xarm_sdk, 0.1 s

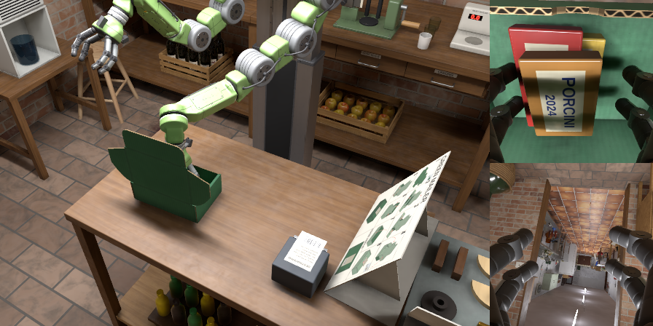R 604 -321 382, 77 -16 -61, 8 98 -17, 71, tips 18 -43 147, 18 44 147, -18 43 147, -18 -43 147. L 635 -1 40, 11 1 -99, -9 100 0, 96, tips 19 56 147, 18 -56 147, -18 -56 146, -18 55 147. Base. Camera 1394 730 1071, -63 -39 -67, -53 85 -1
right.set_servo_cartesian([603.6, -320.9, 382.1, -164.9, 50.7, -172.7])
right.set_gripper_position(479)
right.move_thumb(18.4, -43.5, 146.6)
right.move_index(18.4, 43.6, 146.8)
right.move_middle(-18.4, 43.2, 146.9)
right.move_ring(-18.4, -43.5, 146.6)
left.set_servo_cartesian([635.0, -1.3, 39.7, -179.8, 6.1, -174.8])
left.set_gripper_position(644)
left.move_thumb(18.6, 55.7, 146.7)
left.move_index(18.4, -55.9, 146.7)
left.move_middle(-18.4, -56.3, 146.4)
left.move_ring(-18.4, 55.5, 146.6)
base.move(0.0, 0.0, 0.0)

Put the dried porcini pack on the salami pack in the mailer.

right.set_servo_cartesian([603.5, -320.7, 382.2, -164.7, 50.7, -172.6])
right.set_gripper_position(481)
right.move_thumb(18.4, -43.7, 146.7)
right.move_index(18.4, 43.9, 146.8)
right.move_middle(-18.4, 43.6, 146.9)
right.move_ring(-18.4, -43.8, 146.6)
left.set_servo_cartesian([632.8, 8.1, 39.7, -179.8, 6.1, -174.8])
left.set_gripper_position(646)
left.move_thumb(18.6, 56.4, 146.6)
left.move_index(18.4, -56.0, 146.7)
left.move_middle(-18.4, -55.9, 146.5)
left.move_ring(-18.4, 55.6, 146.5)
base.move(0.1, 0.0, 0.0)
